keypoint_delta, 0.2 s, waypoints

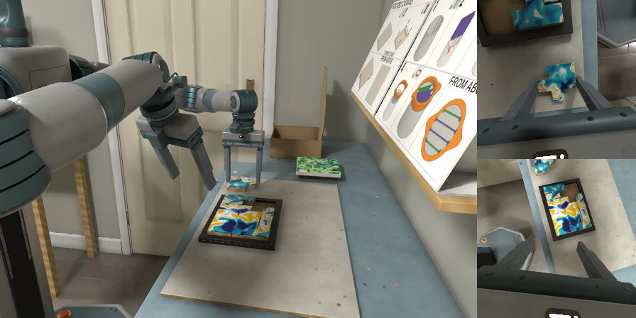R -103 304 729, 24 91 35, 83 0 -56, 97. L 17 455 1080, 0 100 0, -98 0 19, 88. Base. Camera 492, 0 34 94, 100 0 0

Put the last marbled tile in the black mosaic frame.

R500500500 L500485498509500498491501504 B500500500
